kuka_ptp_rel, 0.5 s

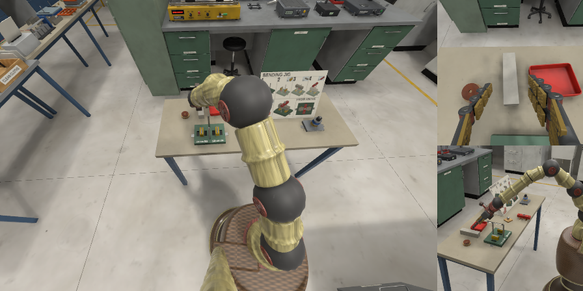R joints -33 32 10 90 -56 17 -108, 742 391 881, 64 13 -76, 21 -98 0, 70. Torso joints 81. Base. Camera 47 203 1556, 51 5 -86, 10 -100 0

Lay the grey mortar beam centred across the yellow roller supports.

PTP_REL {A1 0.70, A2 3.54, A3 -0.10, A4 -2.57, A5 1.41, A6 -1.05, A7 -1.46}
